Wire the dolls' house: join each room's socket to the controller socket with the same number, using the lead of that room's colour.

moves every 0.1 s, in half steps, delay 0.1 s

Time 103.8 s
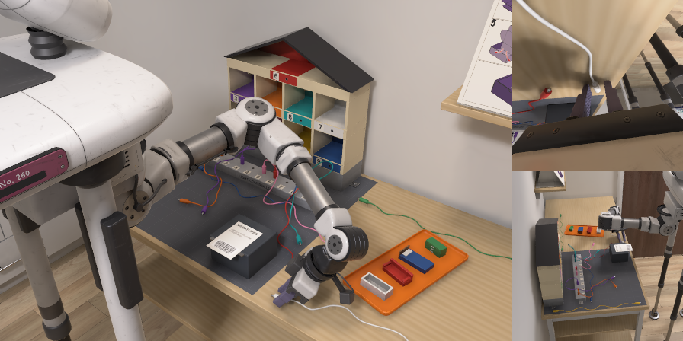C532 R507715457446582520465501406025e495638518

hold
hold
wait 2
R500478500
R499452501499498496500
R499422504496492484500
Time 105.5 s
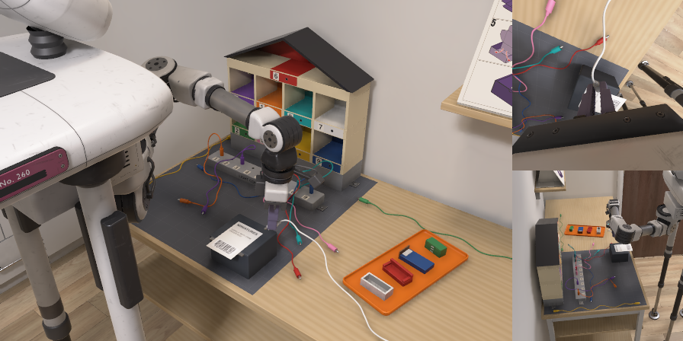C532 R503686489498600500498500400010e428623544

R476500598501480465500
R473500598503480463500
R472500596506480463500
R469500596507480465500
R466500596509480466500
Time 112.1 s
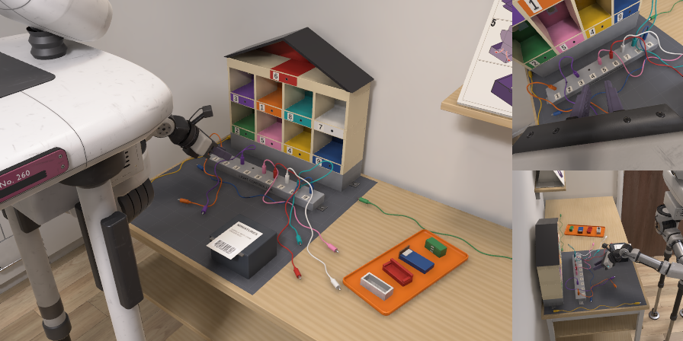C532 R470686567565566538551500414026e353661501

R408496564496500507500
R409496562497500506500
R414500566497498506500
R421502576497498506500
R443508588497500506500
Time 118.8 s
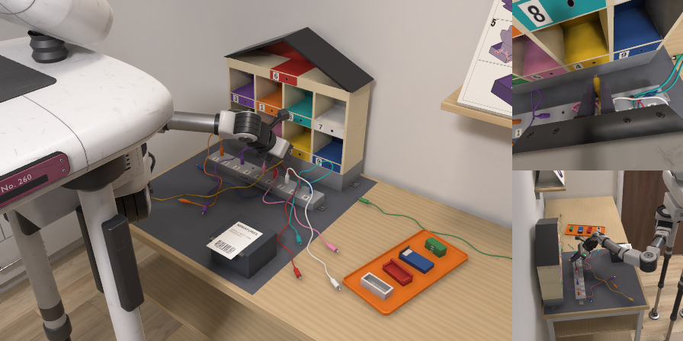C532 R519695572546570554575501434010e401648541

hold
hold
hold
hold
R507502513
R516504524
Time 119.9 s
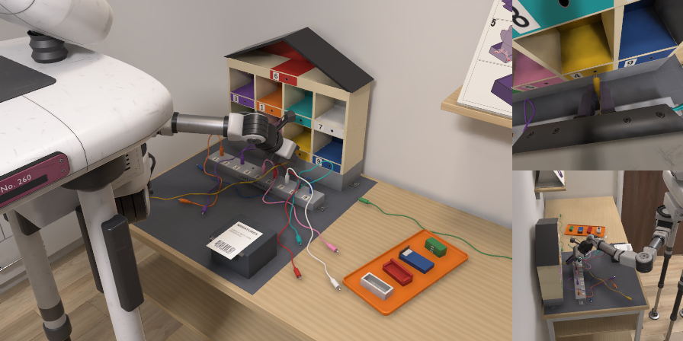C532 R523697578546570554575501434010e405649543

R506500508
R508502508
R508500511
hold
R504498507
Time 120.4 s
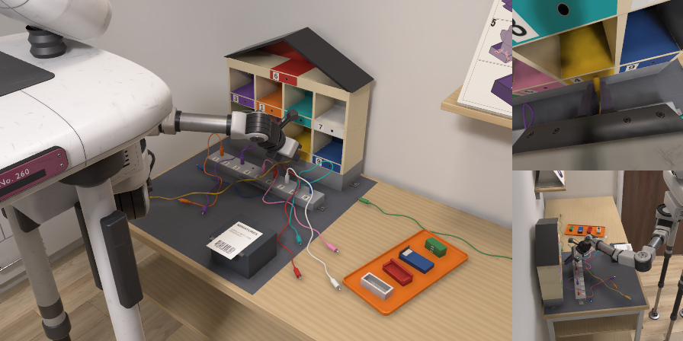C532 R524697579546571554575501434010e407648543

hold
hold
R507500510
R511500514
R513500518
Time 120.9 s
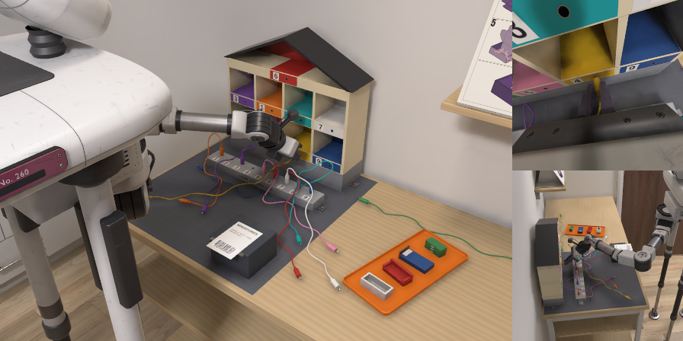C532 R525697580546571553575501434010e407648543

R514500520
R511500517
hold
hold
hold
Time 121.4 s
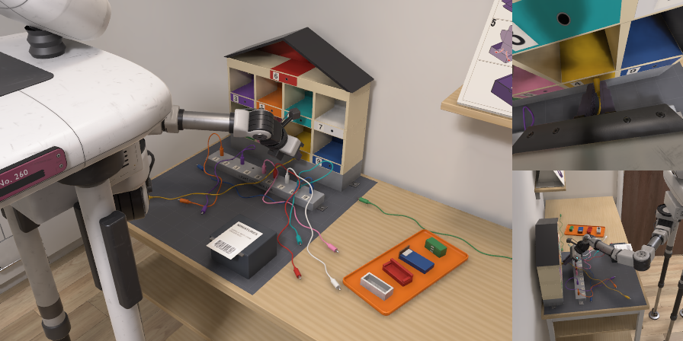C532 R526697581545572553576501435010e409648544

R504498507
R499498501
R499498499
R499498499
hold
hold
R499498499500500500516
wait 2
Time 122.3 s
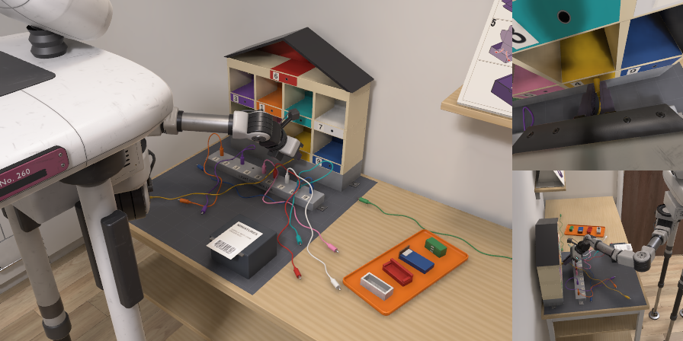C532 R525697581546570554576501434010e408649543

hold
hold
hold
R493488493
R480466477
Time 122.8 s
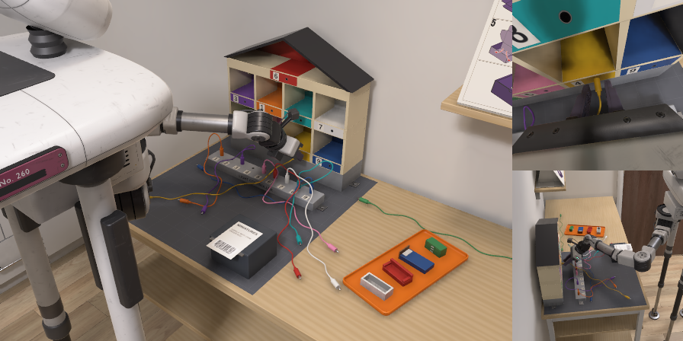C532 R525696580546570554576501434026e407648543

R465444456496506504500
R452434441486514511500
R439436431480520517500e449422477
R429444426479522521500
R415462432480522523500
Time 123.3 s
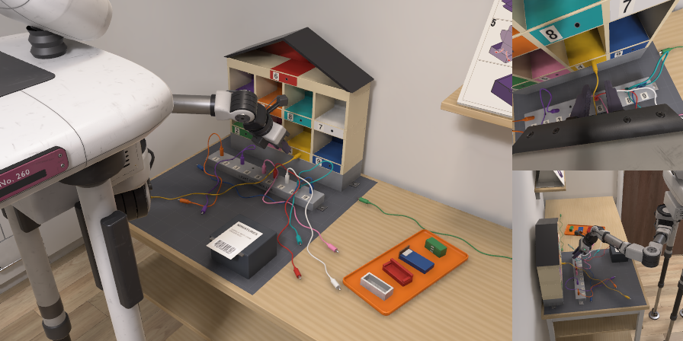C532 R511682565544580541567501426026e395633539

R400482445480522523500
R388502462480522523500
R383516479482524524500
R383526487482524524500
R381532491482522527500
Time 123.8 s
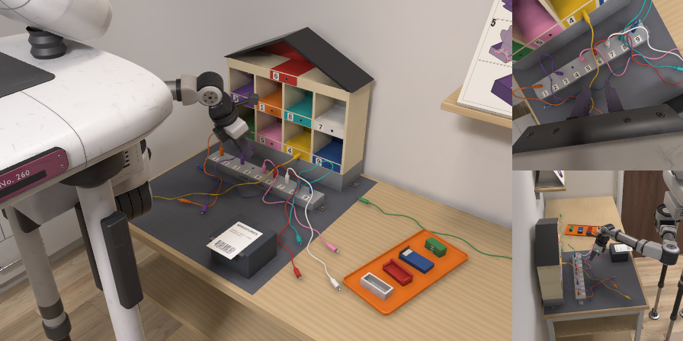C532 R483682557532593520551501414026e376629527

R381534494483522528500
R380532496486524528500
R380534496487524527500
R381534497489522528500
R383534496490522530500
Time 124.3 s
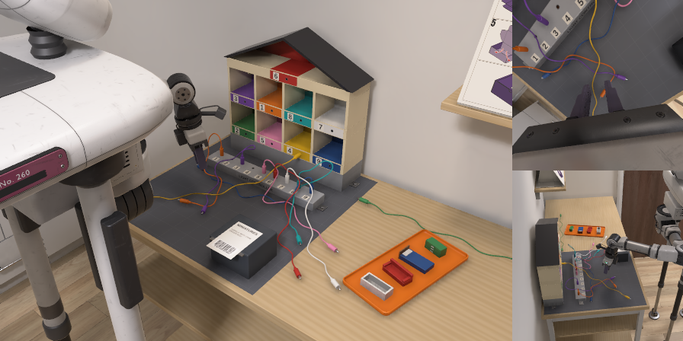C532 R455690556513599505534500406026e366629518

R383534496490522530500
R381534494493522530500e472494463
R381532494493522530500
R388530496494522528500
R401528497497518525500
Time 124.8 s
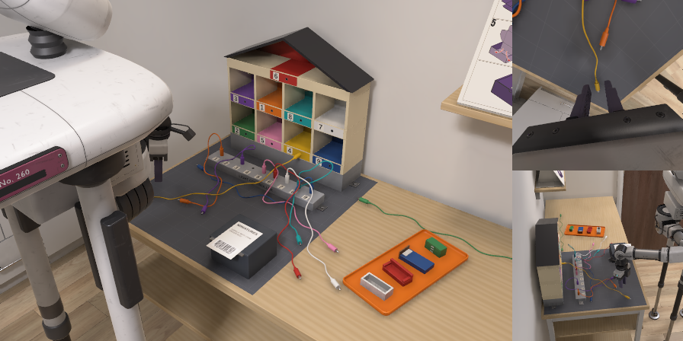C532 R425698555487599498515500401026e358627508

R429520497499514518500
R467508499499506510500
hold
R501500501
hold
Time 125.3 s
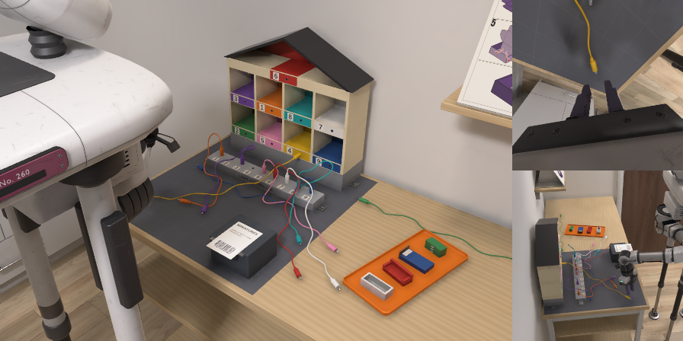C532 R413702555476597498507500400026e355625504

R503508500500500508500
R511522500499500521500
R516534501497500534500
R516536501496498538500
R513536501497498537500
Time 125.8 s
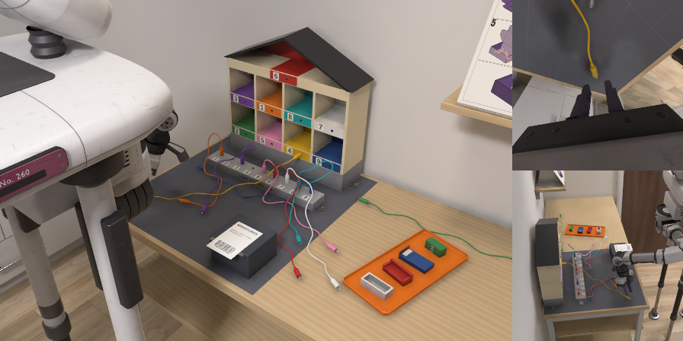C532 R415708555457590497508500400026e366624517

R510536501499500530500
R506532500499500521500
R501526501
R500516500500500503500
R500508500
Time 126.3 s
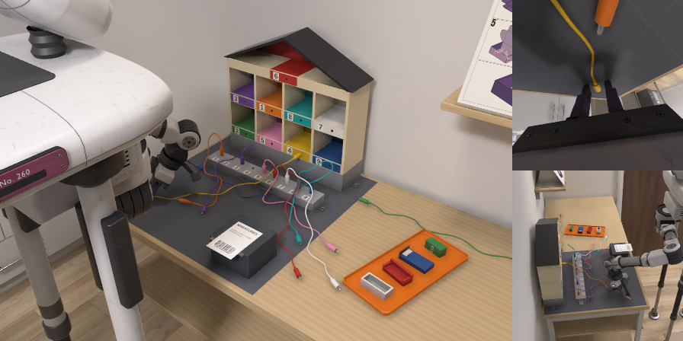C532 R416715556443582496508501400026e375628526

hold
hold
R500504500499500499474
hold
hold
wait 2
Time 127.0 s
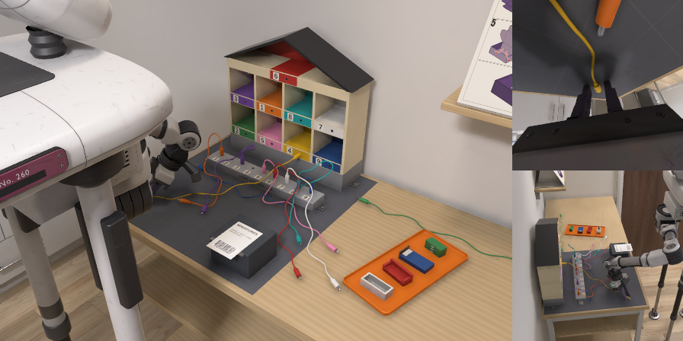C532 R416715556442582496508501400018e375628526

hold
hold
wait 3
R499480499
R499456499500500497500
R506434500501498484500e472466466
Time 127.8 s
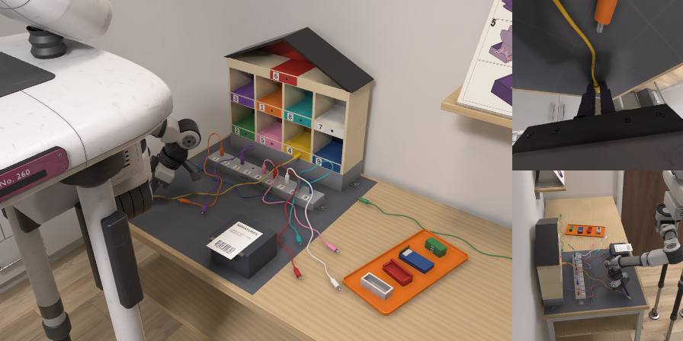C532 R416711556443582496508500400010e374625525

R513428501504494470500e455470449
R521428504504492462500e451480445
R531432506506494460500e455490449
R542438506506494460500
R549444507506492460500
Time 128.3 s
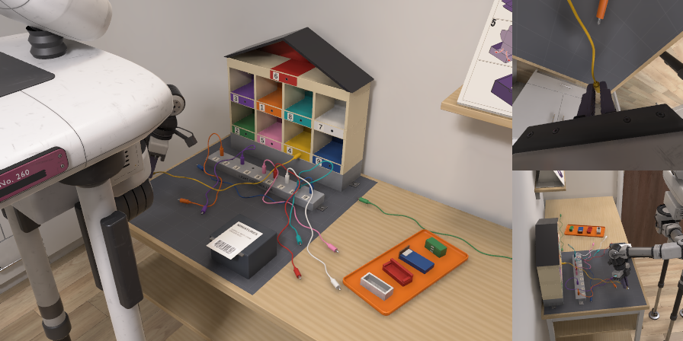C532 R423693556471596497513501401010e363620513

R555450510506492460500
R559454511507494462500
R564460513507494462500
R565468517507494462500
R568478523507494462500
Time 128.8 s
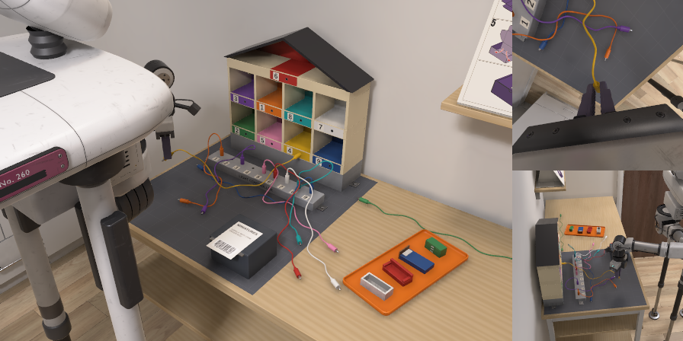C532 R439681559506600502519500402010e359626509

R571486526510492462500
R571494528510492462500
R568504531510494462500
R566512535511494460500
R565518537513494462500
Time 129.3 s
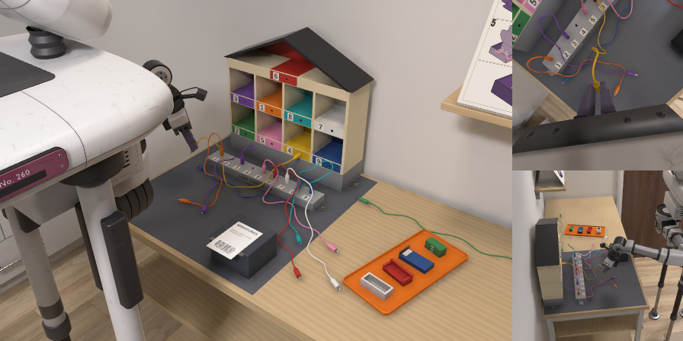C532 R457681567539592510525500403010e359639512

R564524535513492462500
R561528538513492462500
R557534540513494462500
R554538540513494462500
R548544540514492463500
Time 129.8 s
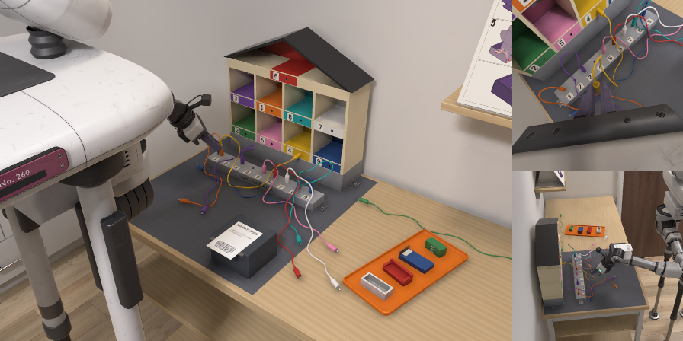C532 R471687575564574521530501405010e360656512

R542546540514492466500
R534546537509496477500
R527540530504498490500
R516524518
R506510506500500500500
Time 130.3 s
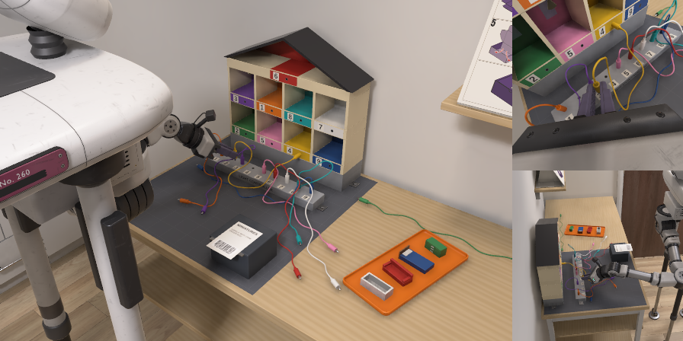C532 R481698584577558528534501406010e365675511

hold
hold
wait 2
R527498499
R554498497
R561506496
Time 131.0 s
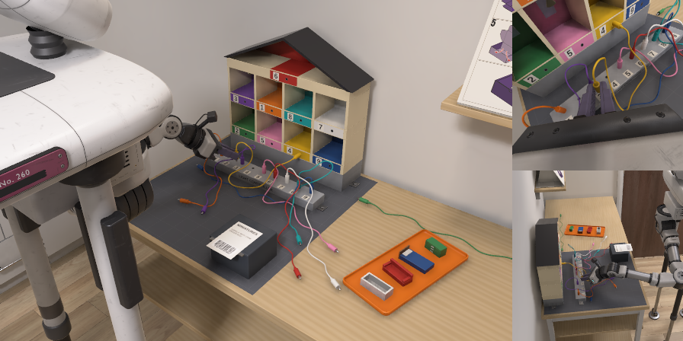C532 R482698585577558528534501406010e367675512

R547514496
R528518497
R513518499
R504516499
R501514499
